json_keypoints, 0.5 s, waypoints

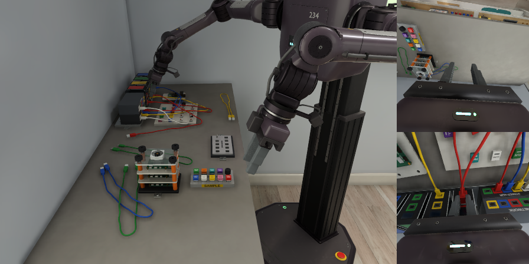R 458 -663 84, 34 -20 -92, 50 87 0, 13. L 555 294 249, 34 -17 -93, 47 88 1, 40. Base. Camera 922 760 640, -40 -79 -47, -88 47 -3
{"right": {"points": [417.0, -639.3, 194.6, 449.6, -676.9, 84.2, 465.9, -648.5, 84.2]}, "left": {"points": [514.5, 314.2, 360.2, 569.0, 320.1, 249.2, 540.7, 267.0, 248.9]}, "base": [0.0, 0.0, 0.000]}

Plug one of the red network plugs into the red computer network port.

{"right": {"points": [430.1, -646.5, 195.2, 466.4, -679.5, 85.2, 476.6, -661.8, 85.2]}, "left": {"points": [514.5, 314.9, 359.9, 568.9, 320.7, 248.9, 540.5, 267.6, 248.6]}, "base": [-0.1, 0.1, 0.000]}
